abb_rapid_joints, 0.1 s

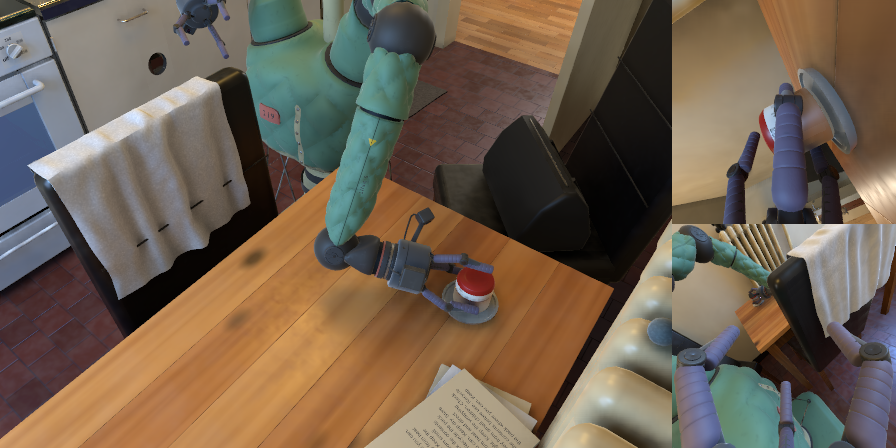R joints 33 -15 29 148 77 60 5, 288 -74 223, 43 86 -26, 90 -43 9, 102. L joints 32 49 16 80 -99 94 65, 393 644 50, -45 88 -17, 8 -15 -99, 72. Torso joints 125. Camera 978 813 757, -55 -44 -71, -62 78 -1
T_ROB_R: MoveAbsJ [32.9,-14.9,29.1,147.5,76.9,59.9,5.4], vmax, fine, tool0;
T_ROB_R: g_MoveTo 101.9;
T_ROB_L: MoveAbsJ [32.5,49.4,15.7,79.9,-99.3,93.6,64.5], vmax, fine, tool0;
T_ROB_L: g_MoveTo 72.1;
Set_torso [125.3];

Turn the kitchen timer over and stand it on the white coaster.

T_ROB_R: g_MoveTo 102.0;
T_ROB_L: MoveAbsJ [32.5,49.5,15.8,79.8,-99.4,93.6,64.8], vmax, fine, tool0;
T_ROB_L: g_MoveTo 102.0;
